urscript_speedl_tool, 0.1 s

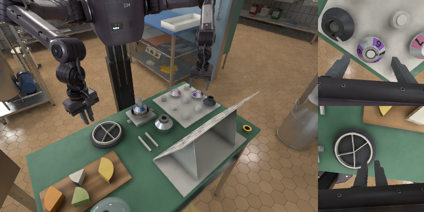R -283 498 477, 0 100 -1, -63 -1 -78, 13. L 233 588 829, 0 100 0, -95 0 30, 84. Base. Camera 1505, 0 67 75, 100 0 0

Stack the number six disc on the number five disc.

speedl(in_tool([0.000, 0.000, 0.000, 0.00, 0.00, 0.00]), a=5) # right
rq_move(225) # right
speedl(in_tool([-0.005, -0.001, 0.136, 0.00, 0.00, 0.00]), a=5) # left
rq_move(61) # left
set_base([0.000, 0.000, 0.00])
